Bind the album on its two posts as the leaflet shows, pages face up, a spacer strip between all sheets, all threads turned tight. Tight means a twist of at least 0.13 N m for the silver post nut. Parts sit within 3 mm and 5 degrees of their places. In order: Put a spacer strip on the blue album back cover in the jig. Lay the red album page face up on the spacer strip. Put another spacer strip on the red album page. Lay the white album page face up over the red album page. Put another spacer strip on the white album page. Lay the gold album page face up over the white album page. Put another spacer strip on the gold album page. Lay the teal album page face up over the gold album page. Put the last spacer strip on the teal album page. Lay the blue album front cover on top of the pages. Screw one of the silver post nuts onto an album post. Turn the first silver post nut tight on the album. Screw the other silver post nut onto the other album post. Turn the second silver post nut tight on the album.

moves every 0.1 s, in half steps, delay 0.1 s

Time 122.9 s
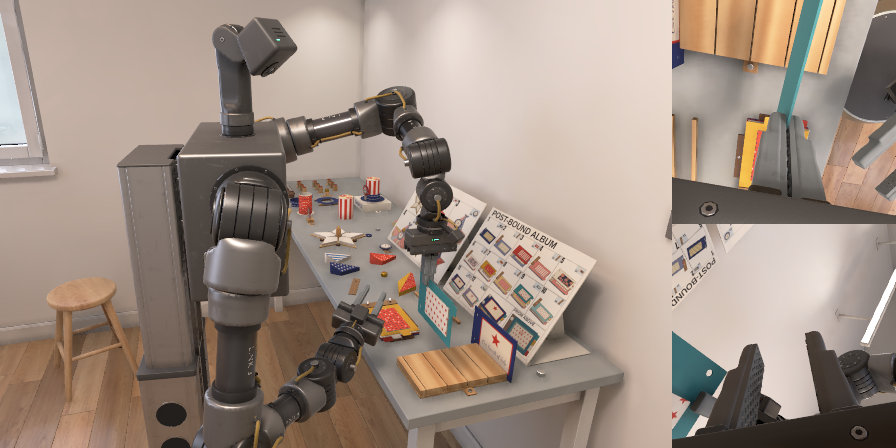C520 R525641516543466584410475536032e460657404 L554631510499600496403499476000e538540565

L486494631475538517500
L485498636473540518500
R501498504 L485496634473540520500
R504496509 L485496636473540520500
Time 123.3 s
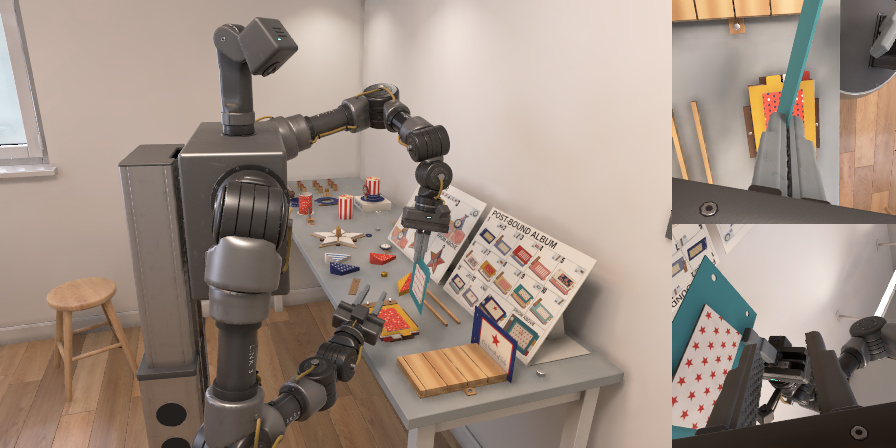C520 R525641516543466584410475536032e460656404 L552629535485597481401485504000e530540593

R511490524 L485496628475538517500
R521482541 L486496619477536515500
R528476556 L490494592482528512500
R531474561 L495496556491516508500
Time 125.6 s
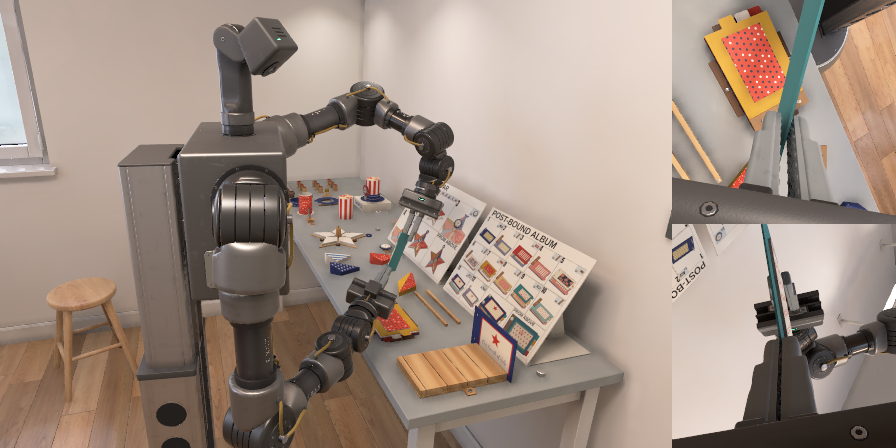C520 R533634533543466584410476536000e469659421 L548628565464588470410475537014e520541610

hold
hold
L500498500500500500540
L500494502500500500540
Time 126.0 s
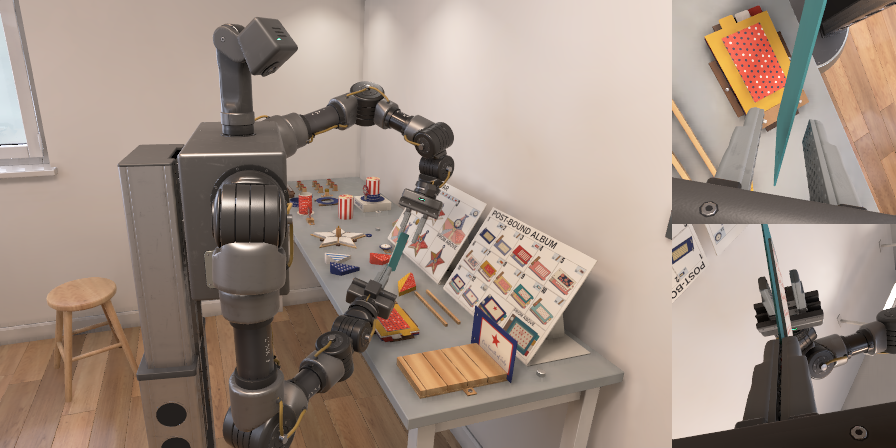C520 R533634533543466584410476536000e469659421 L548628565464588470410475536037e520541610

R502502498501500506500 L505484505500500500540
R501510496501498514500 L513468512500500500540
R503520493504498530500 L517462513500500500537
R504530489505496546500 L512466510
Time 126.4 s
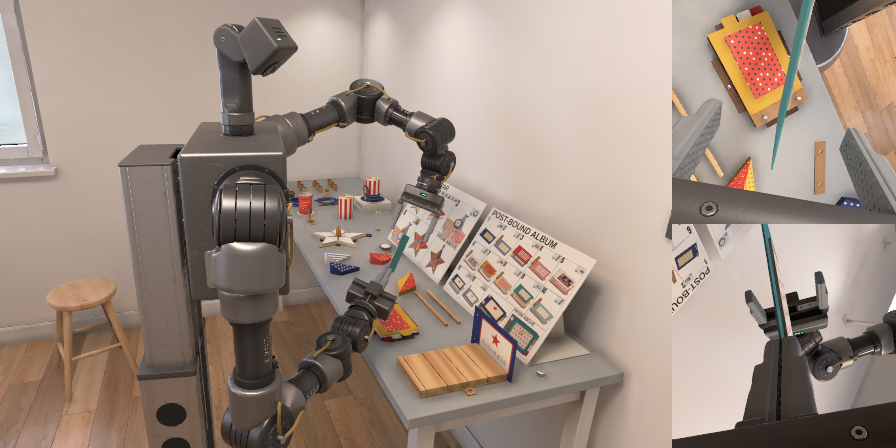C520 R533636533544468584411470535000e468659421 L550623567464588470410475536095e519539610

R505536487505496556500 L507480505
R503542487507494562500 L503494504
R503546487507494564500 L494516501
R503546487507494566500 L483544497
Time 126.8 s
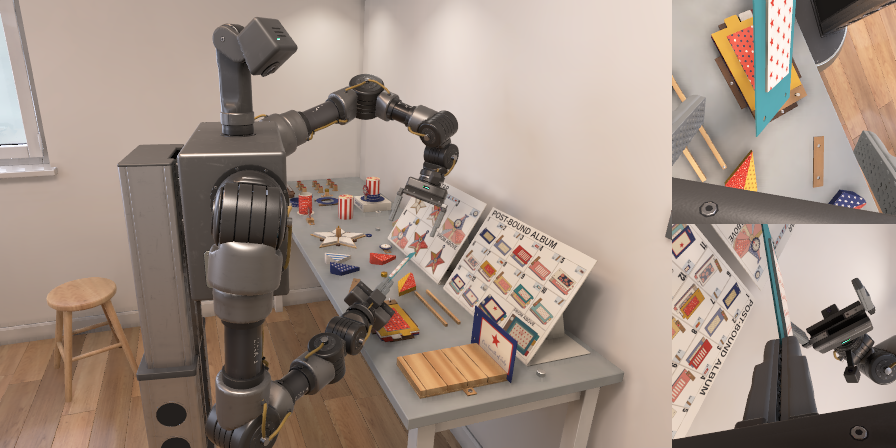C520 R534643530551483584428437530000e462659421 L551620568464588470410475536110e519536608

R503546487507496566500 L473576495
R503546487507496566500e498500488 L462604495
R502544487507494564500 L456620497e497570527
R501546485507494564500 L454628495
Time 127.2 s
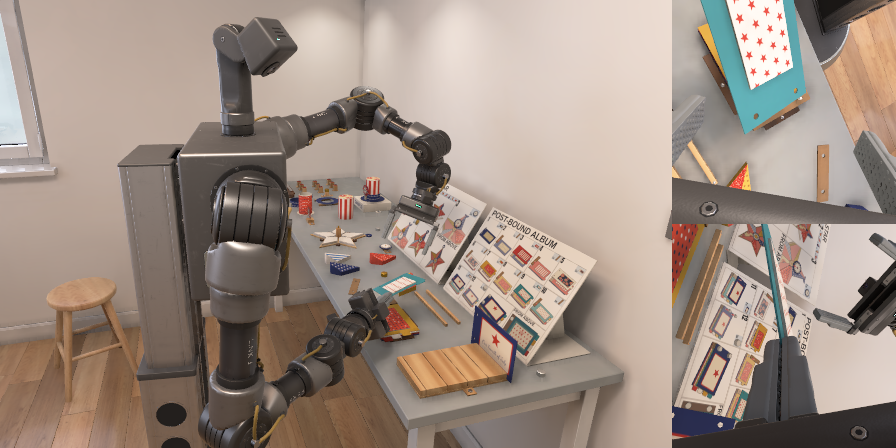C520 R535652528552501586462411524000e458659420 L546636567463588470410475537110e519544612

R500548488505496556500 L458618494500500498500
R500550490505496544500 L462604495
R499546494502498528500 L471576498
R499538496500498512500 L484544499
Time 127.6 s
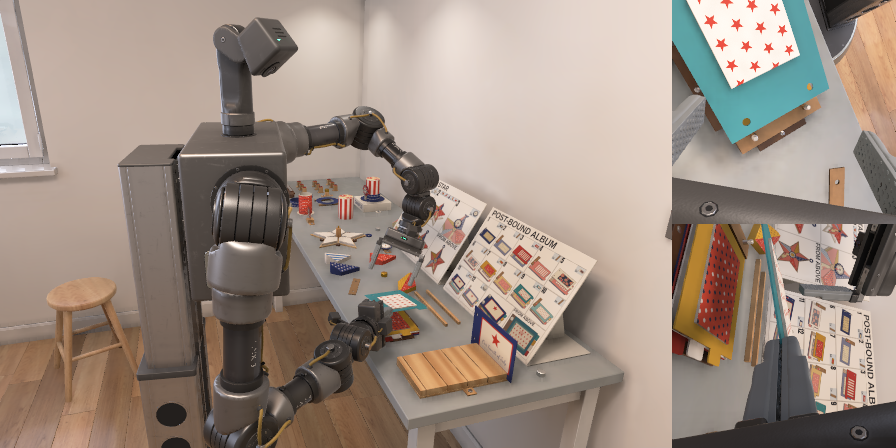C520 R535662525546515588495402520000e461659417 L538659566464588470410475537110e519559615

R498524498 L494518499
R500512498
R500502500
hold
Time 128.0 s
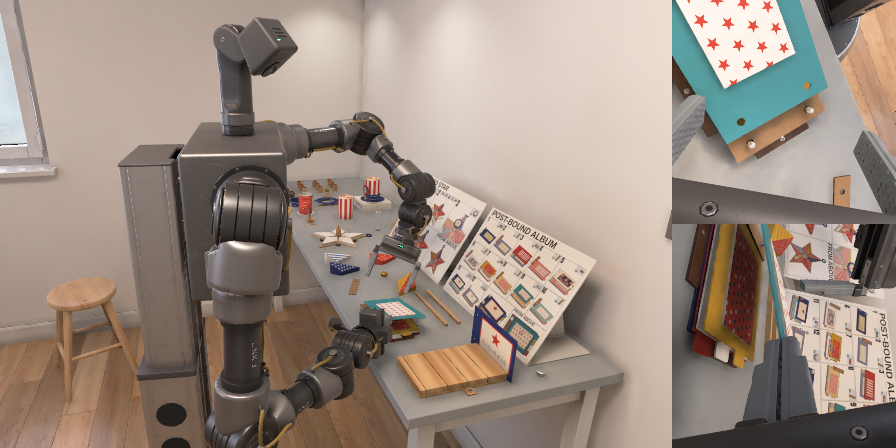C520 R535666525545517588497402520000e462659416 L536663566464588470410476537110e519563616

L500500500
hold
R498500509
R494502520
R490504531
R488506533
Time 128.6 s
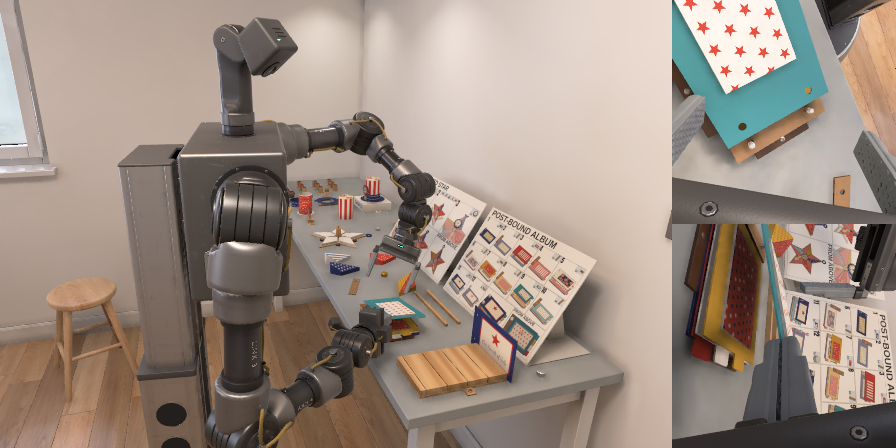C520 R534666527545517588497402520000e462659418 L536662566464588470410476537110e519563616

R491508524
R496510511
R500512502
R500516498
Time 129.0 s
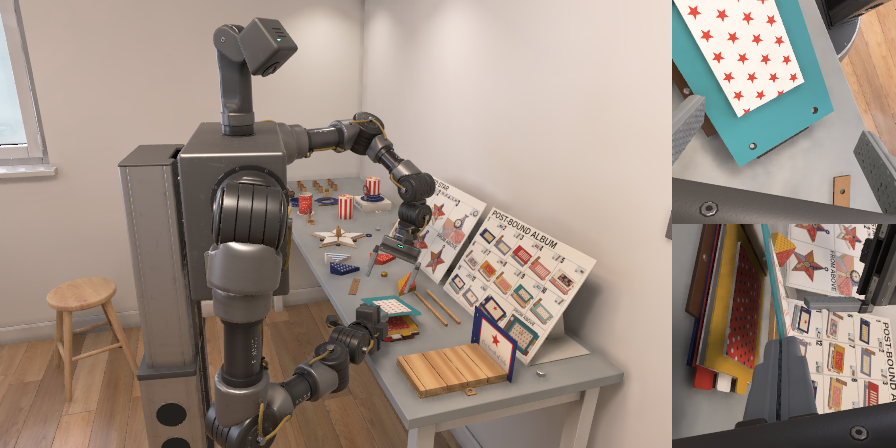C520 R533668532545517588497402520000e461659422 L536663566464588470410476537110e519563616

R500514500
R500510500
hold
hold
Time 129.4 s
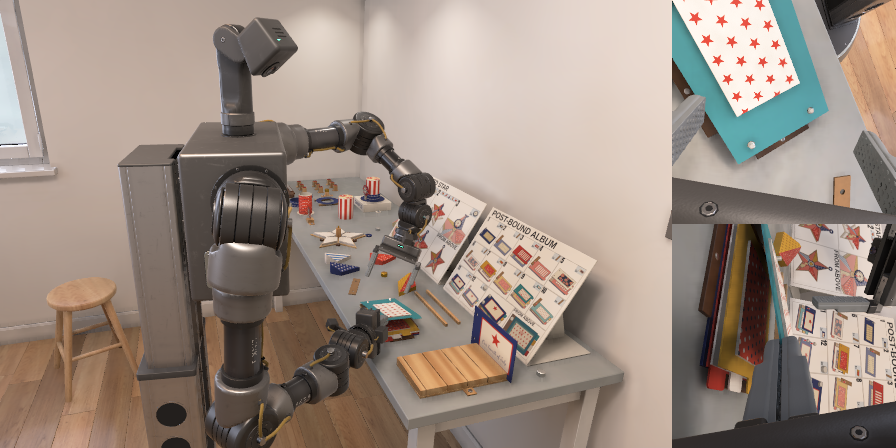C520 R533670532545517588497402520000e461659422 L536663566464588470410476537110e519563616

hold
R500502500500500500540 L488502519503498495460
R500500500500500500540 L474504542508494490460
R498500500500500500540 L454508577517490482460
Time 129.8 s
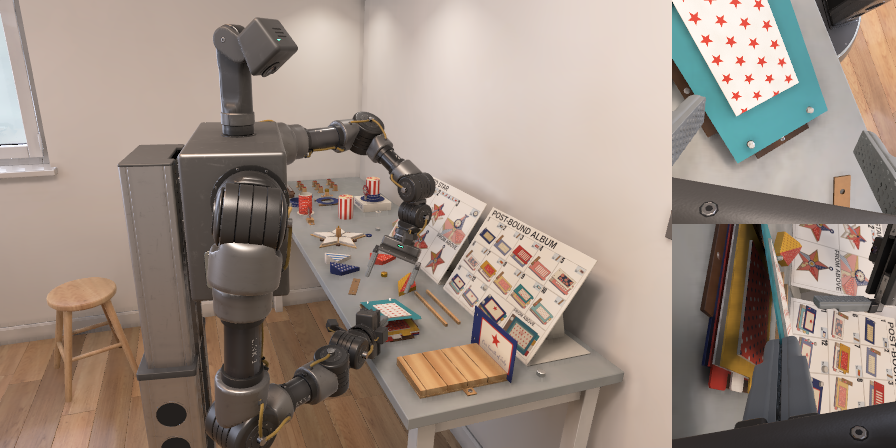C520 R533671532545517588497402520000e461659422 L536663567465589471410476536110e518563616

R498498500500500500540 L439510602522488477460e406498587
R499500494500500500529 L430514616525488472460e384506591
R502500487 L430520616527488472462e378518582
R505500473 L440540604527486474500e390532563
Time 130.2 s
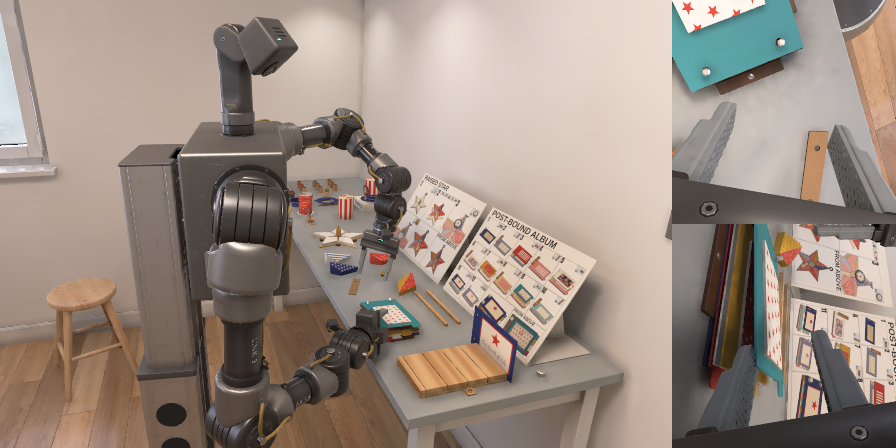C520 R533671532545517588497402520040e461659422 L525665585480596481405486527061e501562632

R506498462 L452560583526488476500
R499492455 L469562555521490481500
R491484457500500500483 L483552534516494489500
R480466461501502496500 L495528513509496494500
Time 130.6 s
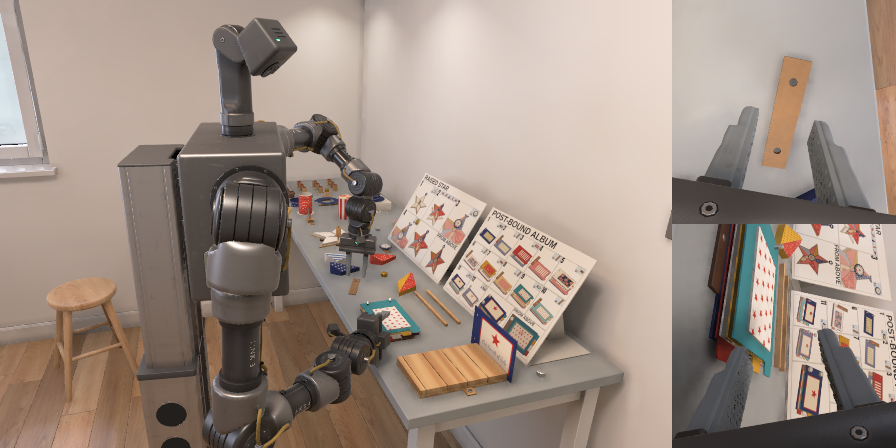C520 R533670525545517588497402520049e461659416 L515675602497600496402498517037e484569642

R475450468500502488500
R477444478498502470500
R485448487494504452500 L500500500
R492456491494506440500
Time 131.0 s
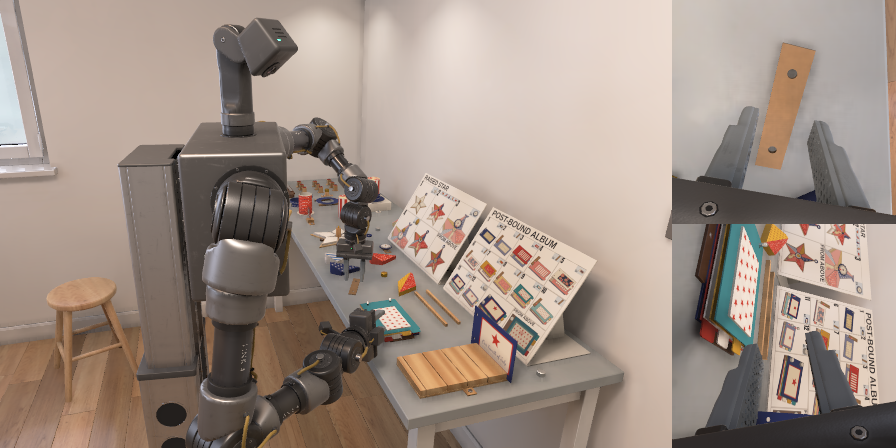C520 R529662519547514587489403521032e455657410 L514678604500600500401500516037e484571642

R495460495493506434500
R495460495494506432500
R493460495494506430500
R493462495494506430500
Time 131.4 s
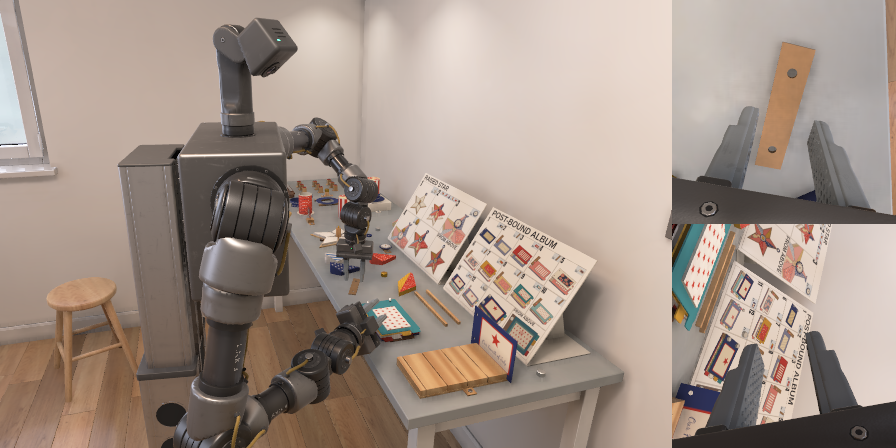C520 R528653517552496585450417527032e451657409 L514678604500600500401500516037e484571642

R493462495492506430500
R493462495492506432500
R491462498493506436500
R491470498495504448500
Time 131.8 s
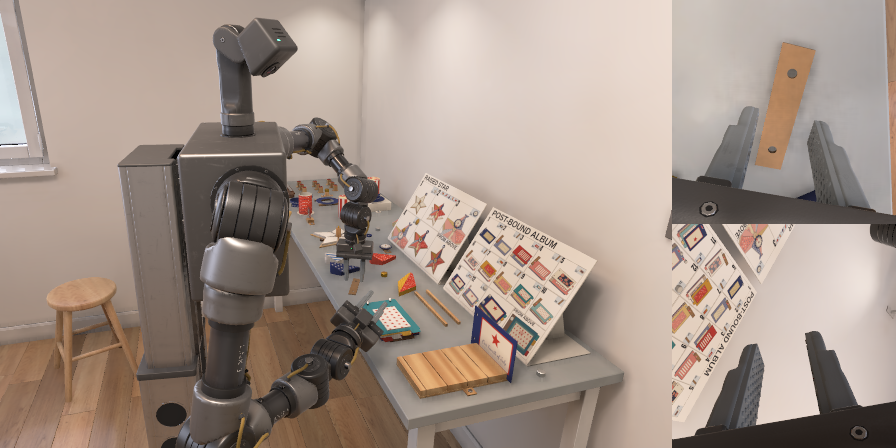C520 R526646516549477584420450533032e454657407 L514678604500600500401500516037e484571642

R493480497497502464500
R498490498498502482500
hold
hold
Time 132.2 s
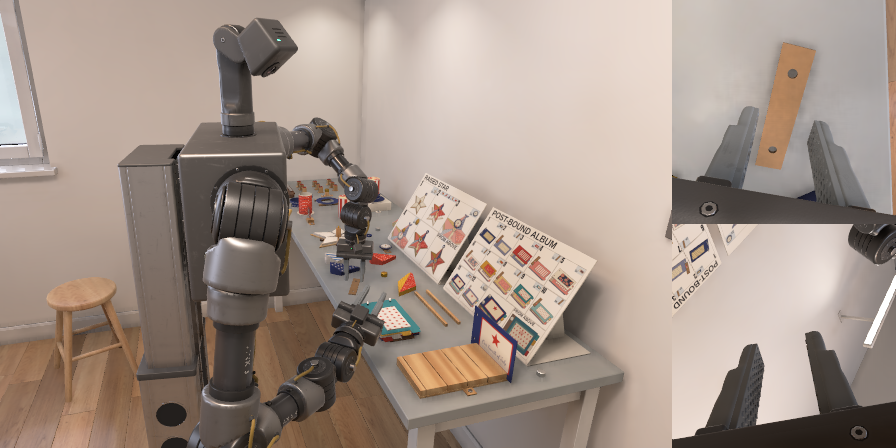C520 R525641516543466584410475536032e458657405 L514678604500600500401500516037e484571642

hold
L500506500
L502516502
L503526504
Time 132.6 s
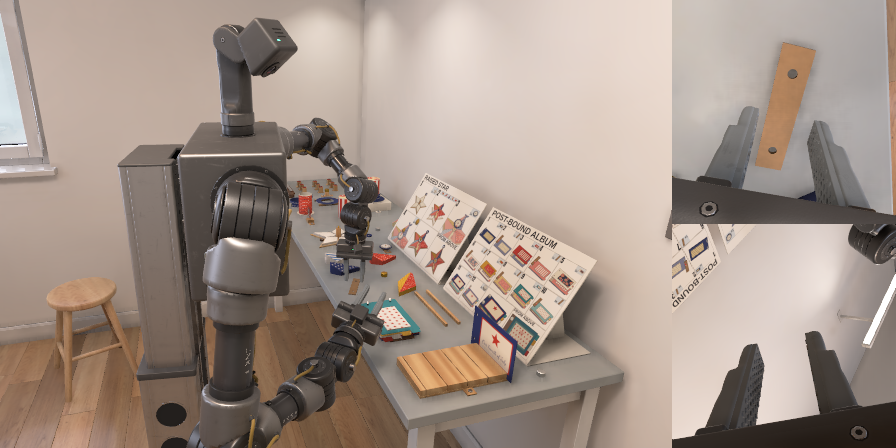C520 R525641516543466583410475537032e458657406 L514679604500600500401500516037e484571642

L503528504500502500500
L500522502
L500514500
hold
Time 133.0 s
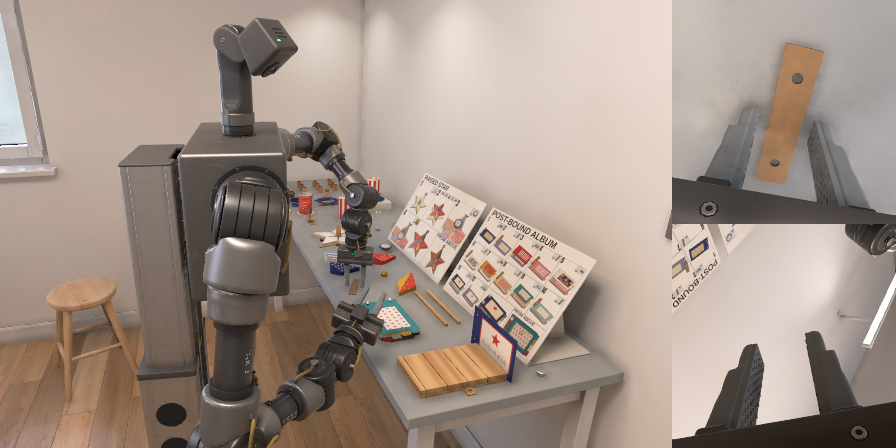C520 R525641516544466583410475536032e458657406 L515684605500600500401500517037e485574641

hold
hold
L500500500500500498462
hold
hold
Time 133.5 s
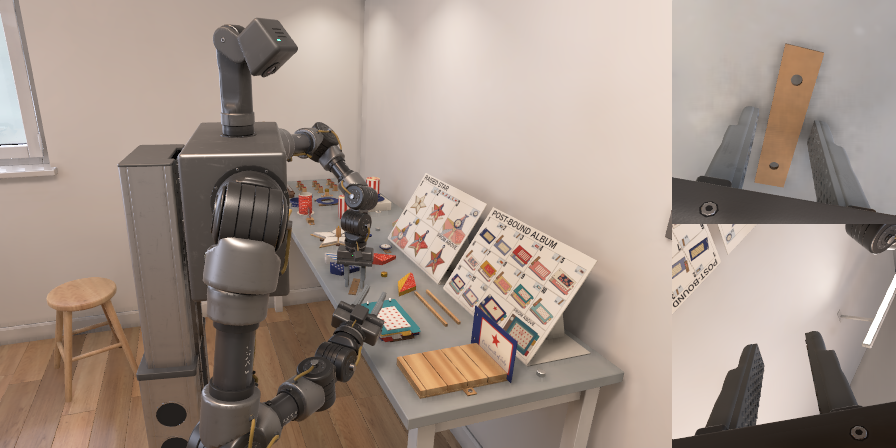C520 R525641516543466583410475536032e458657406 L515684605500600500401500517032e485575641

hold
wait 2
L500492500500498500500
L502480498
L503460495500488500500
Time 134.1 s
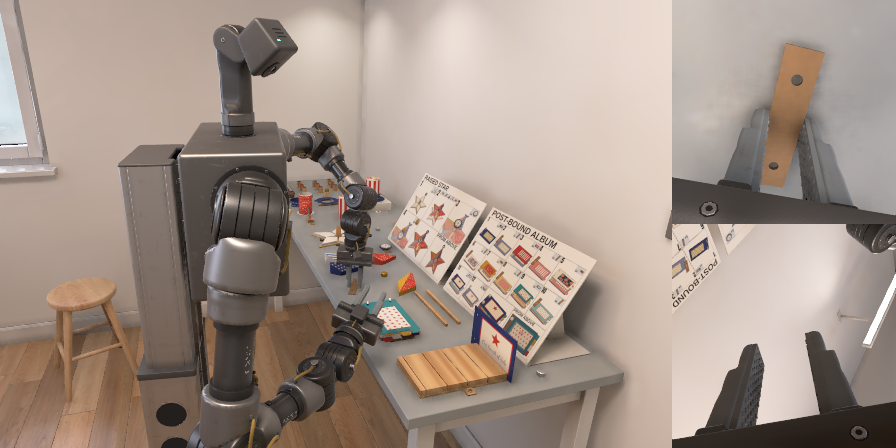C520 R525641516543466583410475536032e458657406 L515684605501600500401501516023e484575641

L506442491500472502500
L513434483500454502500
L517438472500438500500e517468494
L523452461500430500500e537474482
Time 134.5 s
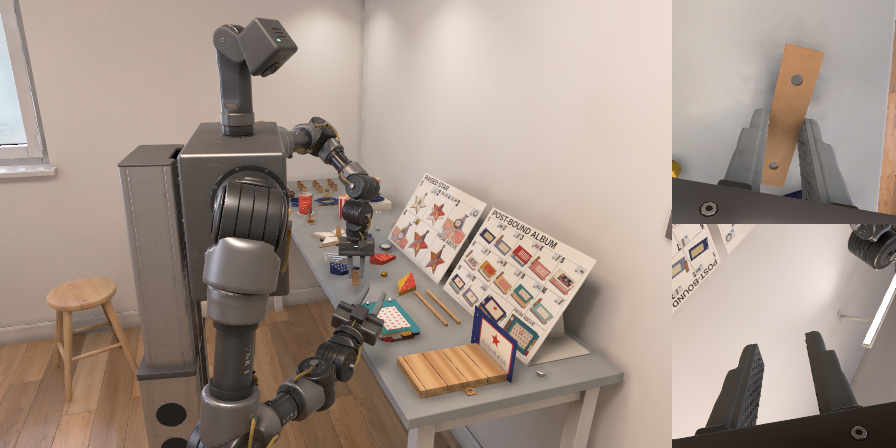C520 R525641516543466583410475536032e458657406 L516674603500600500400500499023e484570642

L530470449500426500500
L534484438500424502500
L533494432498424500500
L533498430500424500500
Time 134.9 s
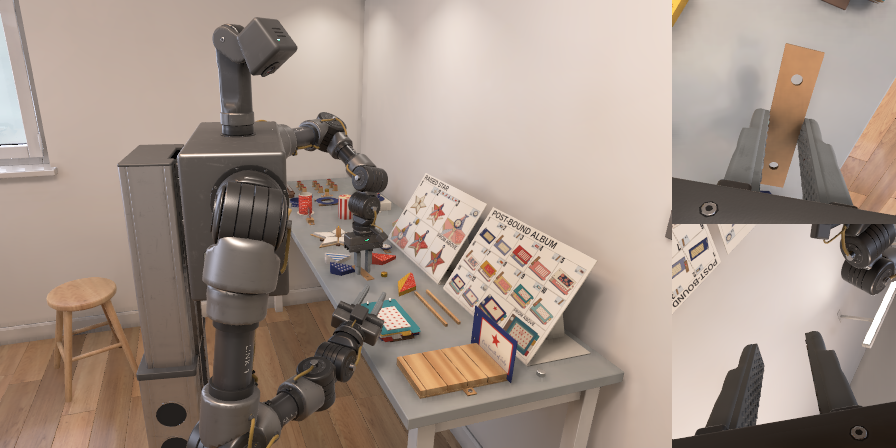C520 R525641516544466583410475537032e458657406 L521667594500600500412500452023e493566637

L530500428500424500500
L530500427500424500500e571504447
L530500427500424500500
L532500428500424500500
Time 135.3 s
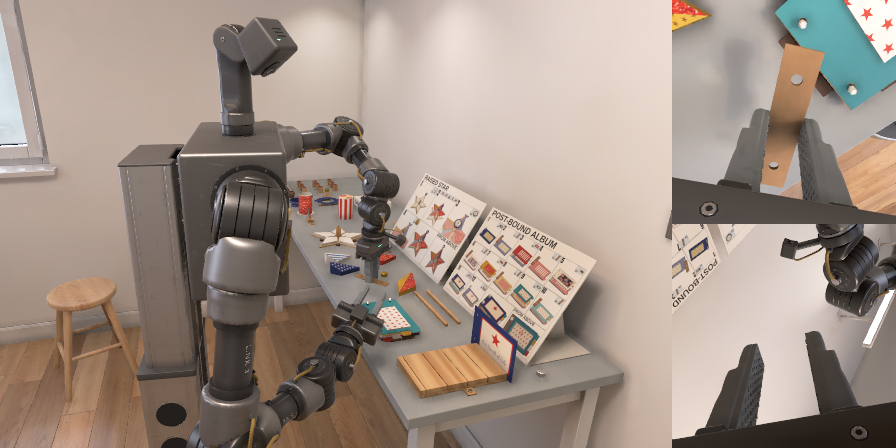C520 R525641516544466583410475537032e458657406 L527667580500600500447500415023e506568628

L531502430500426500500
L530510437500426498500
L526522446500426498500
L518530460500436500500
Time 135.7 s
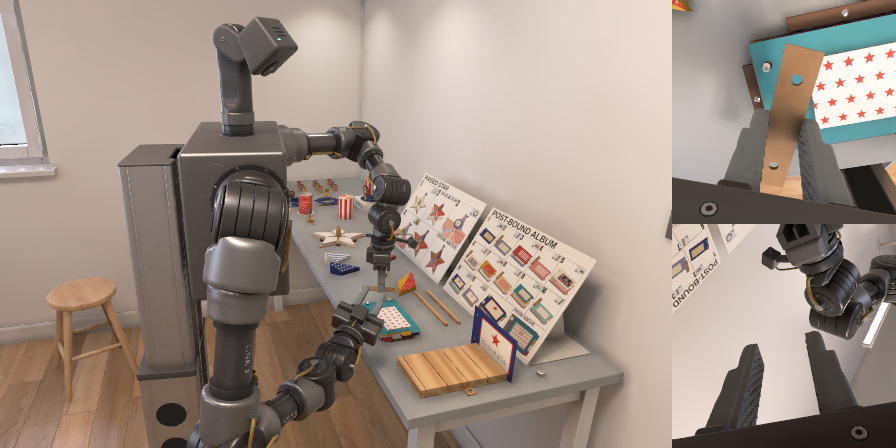C520 R525641516544466583410475537032e458656406 L533668566500600500495500400023e517570617

L513530473498452500500
L508522488500472500500
hold
L500502500500496498500
